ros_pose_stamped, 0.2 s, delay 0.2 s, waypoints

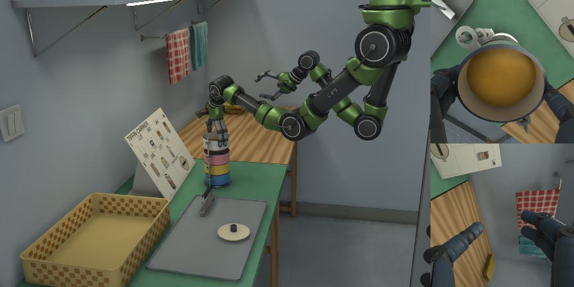R 598 -222 361, 97 0 -23, 23 0 97, 49, tips 0 -34 145, 12 33 146, -12 33 146. L 708 7 194, 0 -1 -100, 77 -63 0, 96, tips 0 56 146, 12 -57 147, -12 -57 147. Base. Camera -44 1571 787, 41 -85 -33, -91 -42 -4
right_pose: {position: {x: 0.5982, y: -0.2221, z: 0.3605}, orientation: {x: 0.555, y: 0.553, z: 0.439, w: 0.440}}
right_gripper: {position: 0.0495}
right_thumb: {thumb_x: 0.0000, thumb_y: -0.0338, thumb_z: 0.1454}
right_index: {index_x: 0.0115, index_y: 0.0327, index_z: 0.1465}
right_middle: {middle_x: -0.0115, middle_y: 0.0327, middle_z: 0.1465}
left_pose: {position: {x: 0.7077, y: 0.0070, z: 0.1943}, orientation: {x: 0.903, y: 0.429, z: -0.002, w: 0.003}}
left_gripper: {position: 0.0957}
left_thumb: {thumb_x: 0.0000, thumb_y: 0.0556, thumb_z: 0.1457}
left_index: {index_x: 0.0115, index_y: -0.0572, index_z: 0.1469}
left_middle: {middle_x: -0.0115, middle_y: -0.0573, middle_z: 0.1470}
base: {forward: 0.0000, left: 0.0000, turn_left: 0.000}

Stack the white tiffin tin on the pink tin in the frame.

right_pose: {position: {x: 0.5983, y: -0.2218, z: 0.3605}, orientation: {x: 0.559, y: 0.552, z: 0.436, w: 0.438}}
right_gripper: {position: 0.0500}
right_thumb: {thumb_x: 0.0000, thumb_y: -0.0338, thumb_z: 0.1451}
right_index: {index_x: 0.0115, index_y: 0.0336, index_z: 0.1465}
right_middle: {middle_x: -0.0115, middle_y: 0.0336, middle_z: 0.1465}
left_pose: {position: {x: 0.7077, y: 0.0070, z: 0.1783}, orientation: {x: 0.903, y: 0.429, z: -0.001, w: 0.003}}
left_gripper: {position: 0.0866}
left_thumb: {thumb_x: 0.0000, thumb_y: 0.0566, thumb_z: 0.1457}
left_index: {index_x: 0.0115, index_y: -0.0571, index_z: 0.1479}
left_middle: {middle_x: -0.0115, middle_y: -0.0573, middle_z: 0.1479}
base: {forward: -0.0002, left: 0.0006, turn_left: 0.000}
